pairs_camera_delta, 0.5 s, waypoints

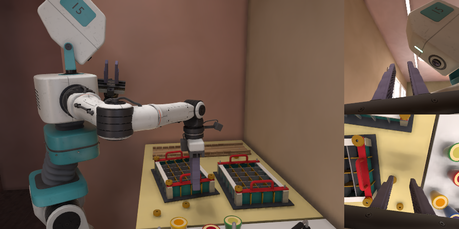R 79 236 897, 4 98 21, 6 21 -98, 40. L -261 -217 1125, 19 -60 -78, -98 -7 -18, 30. Base. Camera 1347, -3 -98 -21

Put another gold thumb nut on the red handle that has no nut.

R: position x=-111 y=+32 z=-11 rotation rx=-0.3 ry=-17.1 rz=-2.8 | L: position x=+0 y=+0 z=+0 rotation rx=+0.0 ry=-0.1 rz=+0.1 | base forward=+0 left=+0 turn_left=+0.0
